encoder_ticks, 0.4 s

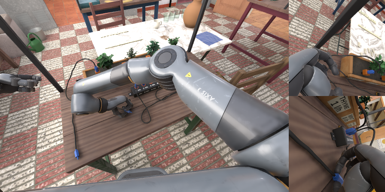R joints 95 -2 -102 63 -103 113 -67, 425 46 804, -23 -49 -84, 75 -64 17, 5, tips 16 30 107, 25 60 108, 6 43 74, -13 41 66. L joints 107 130 -128 112 -38 43 -142, 466 350 1007, 17 -91 -37, -71 -38 60, 13, tips 17 -26 108, 26 -67 108, 6 -44 75, -13 -40 66. Torso joints 585. Base. Camera 123 -7 1332, 60 -6 -80, -10 -100 0
3123,2030,890,2766,878,3332,1282,5,16,30,107,25,60,108,6,43,74,-13,41,66,3263,3522,588,3325,1616,2538,428,13,17,-26,108,26,-67,108,6,-44,75,-13,-40,66,585,0,0,2048

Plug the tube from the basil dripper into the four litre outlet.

3121,2028,887,2764,876,3330,1282,3,17,31,108,24,55,109,6,44,74,-13,41,66,3263,3521,589,3324,1617,2539,429,14,17,-26,108,26,-68,109,6,-44,75,-13,-40,66,585,0,0,2048
